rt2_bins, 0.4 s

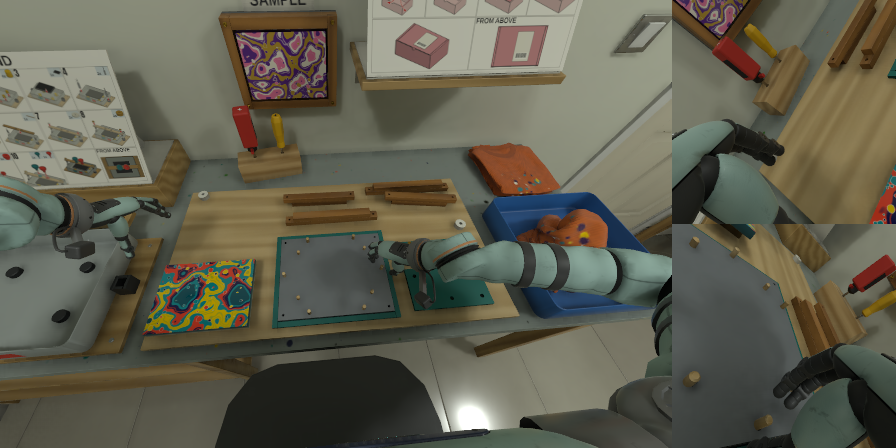R 375 -144 49, 10 2 -100, 70 71 8, 39, tips 13 14 105, 18 65 105, 3 65 105. L 425 339 167, 0 0 -100, -94 35 0, 81, tips 13 10 103, 18 -89 104, 3 -90 105. Base. Camera 124 -6 579, 58 -6 -81, -8 -100 1

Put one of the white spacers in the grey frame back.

0 151 81 144 127 132 114 116 128 128 128 128 128 128 128 128 128 128 128 128 128 128 128 0 128 128 128 128 128 128 128 128 128 128 128 128
